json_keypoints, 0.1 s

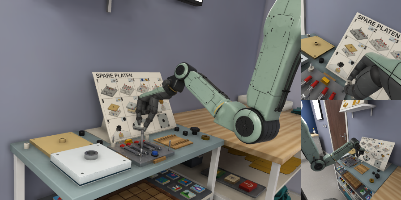R 571 32 86, 0 21 -98, 98 17 4, 3, tips 20 40 149, 21 71 150, 8 54 76, -13 51 68. Base. Camera -191 691 377, 73 -66 -19, -65 -75 9
{"arm": {"points": [570.0, 6.9, 203.7, 559.0, 30.2, 86.0, 582.1, 34.2, 86.9], "thumb": [20.2, 40.0, 148.8], "index": [21.2, 71.0, 150.4], "middle": [8.3, 54.2, 76.4], "ring": [-13.5, 51.1, 67.9]}, "base": [0.0, 0.0, 0.000]}

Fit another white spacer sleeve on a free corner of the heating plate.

{"arm": {"points": [569.5, 7.0, 197.7, 560.2, 30.5, 79.9, 579.9, 33.9, 80.8], "thumb": [21.4, 48.1, 146.6], "index": [22.4, 63.0, 148.0], "middle": [8.3, 53.5, 76.1], "ring": [-13.4, 51.0, 68.0]}, "base": [-0.1, 0.0, 0.000]}
